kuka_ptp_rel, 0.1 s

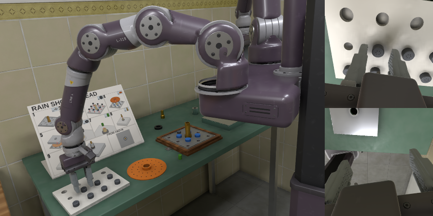R joints 56 12 26 101 1 41 -57, 263 -490 316, 1 0 -100, 0 -100 0, 94. L joints 24 71 15 69 0 25 -38, 476 376 35, -1 0 -100, -25 -97 0, 36. Torso joints 856. Base. Camera -211 756 510, 61 -73 -31, -79 -61 -10

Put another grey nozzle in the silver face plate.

R: PTP_REL {A1 0.04, A2 -0.01, A3 0.00, A4 0.01, A5 0.02, A6 0.00, A7 -0.05}
L: PTP_REL {A1 -0.03, A2 0.12, A3 -0.02, A4 -0.10, A5 0.00, A6 0.00, A7 0.03}
